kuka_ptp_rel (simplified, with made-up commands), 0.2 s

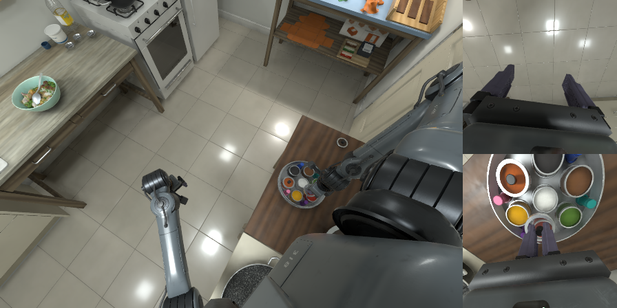R joints -33 86 -56 121 -2 -34 -85, 41 -404 102, 0 0 -100, -10 -100 0, 14. L joints 13 -6 -29 82 12 -96 18, 462 33 149, 0 0 -100, 0 100 0, 94. Torso joints 693. Base. Camera 199 -40 940, 25 -26 -93, -72 -69 0

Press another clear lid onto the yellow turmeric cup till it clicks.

R: PTP_REL {A1 2.78, A2 -4.60, A3 1.79, A4 1.27, A5 -5.84, A6 -5.14, A7 1.14}
R: GRIP(8.4)
